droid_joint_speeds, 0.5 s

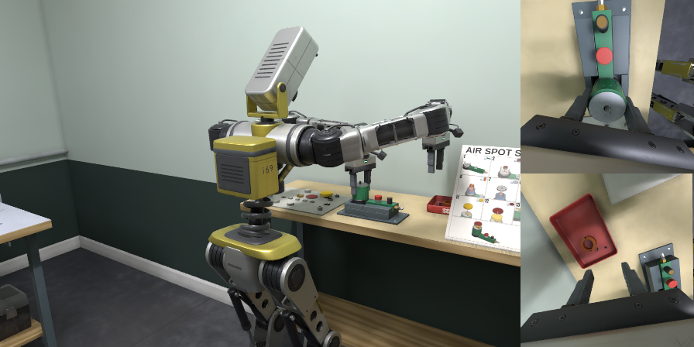R joints 105 44 -104 68 101 -90 -64, 544 -328 153, 0 0 -100, -100 8 0, 50. L joints 92 -8 -95 78 93 -86 -18, 385 -122 85, 0 0 -100, -97 23 0, 56. Torso joints 406. Base. Camera -975 -908 536, 71 67 -23, 67 -74 -6

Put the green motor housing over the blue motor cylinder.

[0.00, 0.00, 0.00, 0.00, 0.00, 0.00, 0.00, 0.54, -0.03, 0.00, 0.03, 0.01, -0.05, -0.03, -2.15, 0.56, 0.002, 0.000, 0.000, 0.000]
